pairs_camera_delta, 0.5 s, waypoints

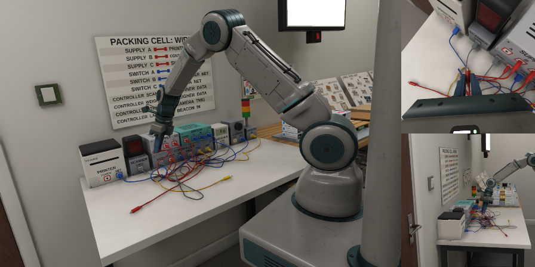R -177 63 969, -24 91 34, 28 -27 92, 10. Base. Camera 415, -10 -96 -25

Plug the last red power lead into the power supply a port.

position x=+11 y=-1 z=+53 rotation rx=+9.1 ry=+35.7 rz=+16.2 grip=-10 | base forward=+0 left=+0 turn_left=+0.0
